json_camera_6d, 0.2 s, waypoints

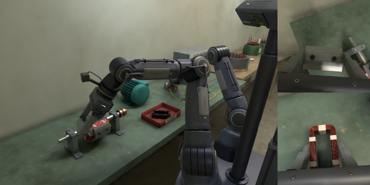R 244 -51 1508, -35 51 79, 83 -22 51, 55. L -187 103 681, -59 79 17, -28 -40 88, 80. Base. Camera 599, 1 -91 -41
{"right": {"position": [0.244, -0.051, 1.508], "rotation": [-0.438, -0.830, 0.345, 0.829, -0.225, 0.512], "gripper": 0.055}, "left": {"position": [-0.187, 0.103, 0.681], "rotation": [-0.758, -0.471, -0.451, -0.275, -0.396, 0.876], "gripper": 0.080}, "base": [0.000, 0.000, 0.000]}

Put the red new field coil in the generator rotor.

{"right": {"position": [0.246, -0.133, 1.471], "rotation": [-0.435, -0.834, 0.338, 0.829, -0.225, 0.512], "gripper": 0.045}, "left": {"position": [-0.187, 0.102, 0.680], "rotation": [-0.763, -0.468, -0.446, -0.264, -0.404, 0.876], "gripper": 0.070}, "base": [0.000, 0.000, 0.000]}
